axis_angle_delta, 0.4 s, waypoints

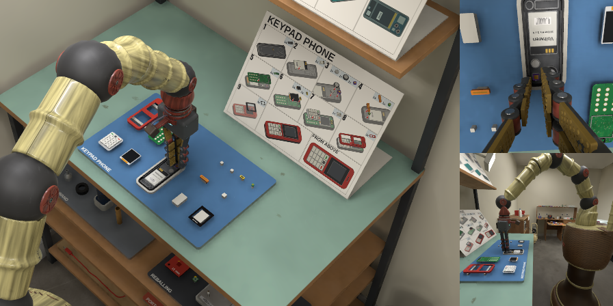R 654 226 40, 0 1 -100, -2 100 1, 14. Camera -156 -689 1502, 48 44 -76, 70 -71 3

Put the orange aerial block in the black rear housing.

position: 0.3 -1.5 2.0; gripper: 3.4
